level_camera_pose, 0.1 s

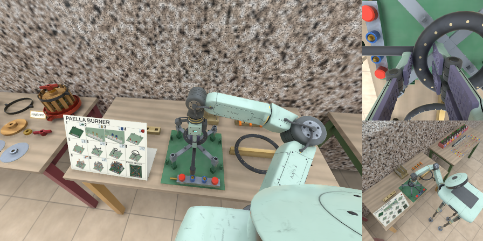R 44 608 453, 1 100 -1, 12 1 99, 27. Base. Camera 785, -2 72 70, 100 3 0
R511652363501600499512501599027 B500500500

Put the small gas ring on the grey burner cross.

R511653363500600500512500599000
